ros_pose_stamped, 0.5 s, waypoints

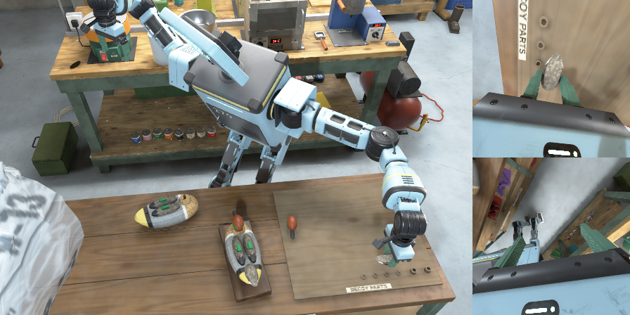R 308 -392 444, 0 0 -100, 0 -100 0, 110. L 308 766 67, 1 1 -100, -78 -62 -1, 37. Base. Camera 1078 695 1221, -55 -39 -74, -56 83 -1
right_pose: {position: {x: 0.3078, y: -0.3920, z: 0.4443}, orientation: {x: -1.000, y: -0.001, z: 0.001, w: 0.000}}
right_gripper: {position: 0.1100}
left_pose: {position: {x: 0.3080, y: 0.7656, z: 0.0665}, orientation: {x: -0.901, y: 0.434, z: -0.001, w: 0.005}}
left_gripper: {position: 0.0370}
base: {forward: 0.0000, left: 0.0000, turn_left: 0.000}

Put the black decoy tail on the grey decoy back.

right_pose: {position: {x: 0.3078, y: -0.3921, z: 0.4444}, orientation: {x: -1.000, y: -0.001, z: 0.001, w: 0.000}}
left_pose: {position: {x: 0.3082, y: 0.7657, z: 0.0662}, orientation: {x: -0.901, y: 0.434, z: -0.002, w: 0.005}}
left_gripper: {position: 0.0272}
base: {forward: 0.0249, left: -0.0381, turn_left: 0.000}
